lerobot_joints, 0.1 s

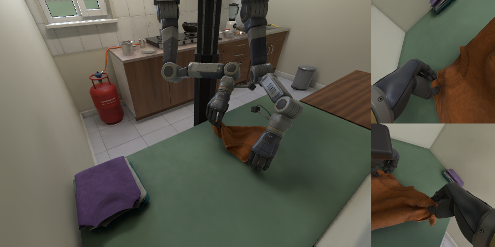R joints -18 36 -55 73 -18 -98 90, 480 59 891, 16 -8 -98, 89 -43 17, 0, tips 15 39 124, 22 51 126, 4 50 125, -13 47 122, -28 49 109. L joints 17 38 -17 48 39 -60 -53, 621 205 817, 0 0 -100, -77 64 0, 22, tips 15 -27 124, 21 -63 126, 4 -64 125, -13 -63 122, -28 -65 109. Torso joints 658. Base. Camera 1085 -16 1354, -79 -9 -61, -10 99 -2
{"right_j1.pos": -18.2, "right_j2.pos": 36.5, "right_j3.pos": -54.8, "right_j4.pos": 73.0, "right_j5.pos": -18.1, "right_j6.pos": -97.8, "right_j7.pos": 90.0, "right_grip.pos": 0, "right_thumb_x.pos": 15.1, "right_thumb_y.pos": 39.0, "right_thumb_z.pos": 124.4, "right_index_x.pos": 21.8, "right_index_y.pos": 51.4, "right_index_z.pos": 125.6, "right_middle_x.pos": 3.5, "right_middle_y.pos": 49.5, "right_middle_z.pos": 124.9, "right_ring_x.pos": -12.6, "right_ring_y.pos": 47.4, "right_ring_z.pos": 121.9, "right_little_x.pos": -28.1, "right_little_y.pos": 49.4, "right_little_z.pos": 109.5, "left_j1.pos": 17.3, "left_j2.pos": 38.2, "left_j3.pos": -16.9, "left_j4.pos": 48.0, "left_j5.pos": 39.4, "left_j6.pos": -60.3, "left_j7.pos": -53.5, "left_grip.pos": 22, "left_thumb_x.pos": 15.2, "left_thumb_y.pos": -27.0, "left_thumb_z.pos": 124.5, "left_index_x.pos": 20.9, "left_index_y.pos": -62.9, "left_index_z.pos": 125.6, "left_middle_x.pos": 4.1, "left_middle_y.pos": -64.2, "left_middle_z.pos": 125.3, "left_ring_x.pos": -12.6, "left_ring_y.pos": -63.1, "left_ring_z.pos": 121.5, "left_little_x.pos": -27.7, "left_little_y.pos": -65.1, "left_little_z.pos": 109.0, "t1.pos": 658.4, "forward.pos": 0.0, "left.pos": 0.0, "turn_left.pos": 0.0}

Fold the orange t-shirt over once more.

{"right_j1.pos": -18.2, "right_j2.pos": 36.5, "right_j3.pos": -54.7, "right_j4.pos": 72.9, "right_j5.pos": -18.1, "right_j6.pos": -97.7, "right_j7.pos": 90.0, "right_grip.pos": 0, "right_thumb_x.pos": 17.6, "right_thumb_y.pos": 62.7, "right_thumb_z.pos": 114.2, "right_index_x.pos": 19.9, "right_index_y.pos": 38.4, "right_index_z.pos": 119.9, "right_middle_x.pos": 4.3, "right_middle_y.pos": 44.9, "right_middle_z.pos": 122.4, "right_ring_x.pos": -12.6, "right_ring_y.pos": 48.2, "right_ring_z.pos": 121.9, "right_little_x.pos": -27.6, "right_little_y.pos": 49.7, "right_little_z.pos": 109.5, "left_j1.pos": 17.6, "left_j2.pos": 37.8, "left_j3.pos": -16.8, "left_j4.pos": 48.3, "left_j5.pos": 39.5, "left_j6.pos": -60.3, "left_j7.pos": -53.8, "left_grip.pos": 13, "left_thumb_x.pos": 15.2, "left_thumb_y.pos": -32.3, "left_thumb_z.pos": 124.5, "left_index_x.pos": 20.9, "left_index_y.pos": -58.9, "left_index_z.pos": 125.5, "left_middle_x.pos": 4.1, "left_middle_y.pos": -59.7, "left_middle_z.pos": 125.3, "left_ring_x.pos": -12.6, "left_ring_y.pos": -59.8, "left_ring_z.pos": 121.5, "left_little_x.pos": -27.8, "left_little_y.pos": -61.8, "left_little_z.pos": 109.0, "t1.pos": 658.2, "forward.pos": 0.0, "left.pos": 0.0, "turn_left.pos": 0.0}
